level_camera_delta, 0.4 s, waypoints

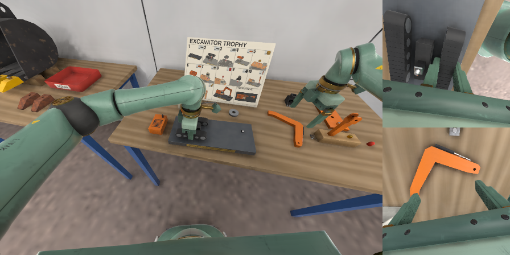R 452 371 369, -1 100 0, 5 0 -100, 106. L 0 425 312, 0 100 -1, -15 -1 -99, 25. Base. Camera 479, 0 78 63, 100 0 0

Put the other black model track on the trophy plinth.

R500500501501500500500 L499504500501499500490 B500500500
